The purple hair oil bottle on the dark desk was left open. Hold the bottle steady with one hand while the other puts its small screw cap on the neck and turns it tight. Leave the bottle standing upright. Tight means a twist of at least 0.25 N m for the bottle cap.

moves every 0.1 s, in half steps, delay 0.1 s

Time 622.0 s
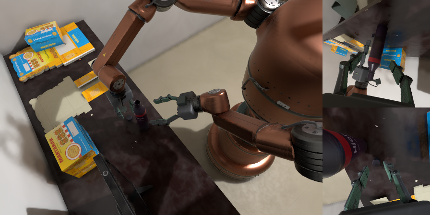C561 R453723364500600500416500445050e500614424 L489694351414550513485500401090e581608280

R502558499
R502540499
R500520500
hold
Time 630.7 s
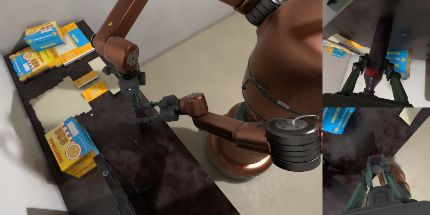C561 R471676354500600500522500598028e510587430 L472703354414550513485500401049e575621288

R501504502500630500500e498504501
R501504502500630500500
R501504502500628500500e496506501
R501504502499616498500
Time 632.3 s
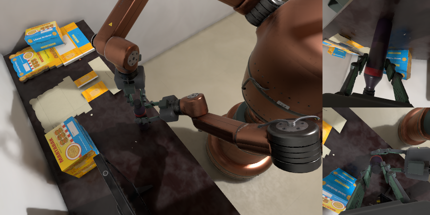C561 R471677355500600500600500500042e510587430 L472703354415550514484500401063e575621288

hold
hold
hold
hold
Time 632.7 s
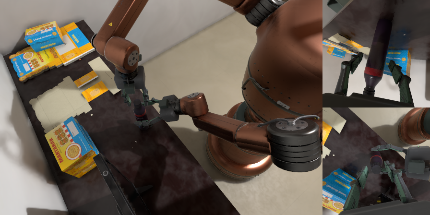C561 R471677355500600500600500499055e510587430 L472703354414550513485500401085e575621288

R502496499 L502498501
R502486499 L512492498
R502470499 L526484496
R504442501 L552468492e516460476
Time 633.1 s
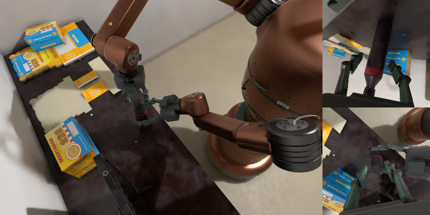C561 R471675355500600500600500499055e510586430 L474702354415550513485500401085e576619287

R507418504 L576456487e524444468
R514400506 L591446484e531430463
R520398511 L596444485e536432460
R522416510 L580452488e532444467
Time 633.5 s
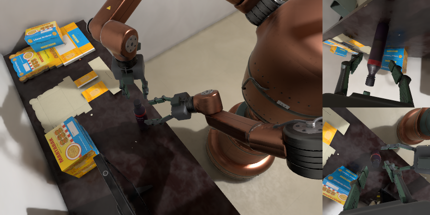C561 R474658356500600499600500499055e513581433 L490693351414550513485500401085e580609281

R520440511 L560466490e525458478
R513468509e510486505 L532482494
Re504490501 L513492496
L504496499
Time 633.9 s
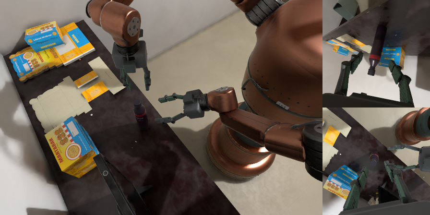C561 R475652357500600499600500499055e516578435 L495689350414550513485500401085e584603278

hold
hold
hold
hold
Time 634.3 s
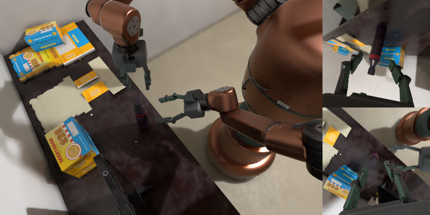C561 R476652357500600500600500499055e516578435 L495690350414550513485500401085e584603278

R502498499
hold
hold
hold
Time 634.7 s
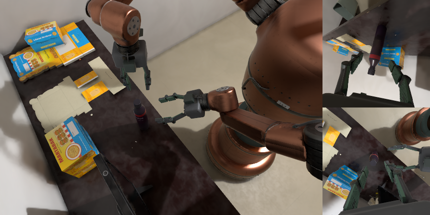C561 R476652357500600500600500499055e516578435 L495690350414550513485500401085e584603278

hold
hold
hold
hold
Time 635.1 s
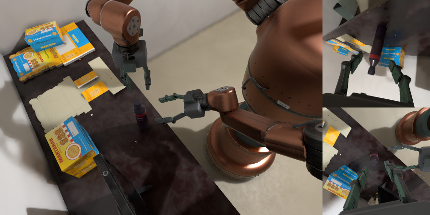C561 R476652357500600500600500499055e516578435 L495689350414550513485500401085e584603278

done
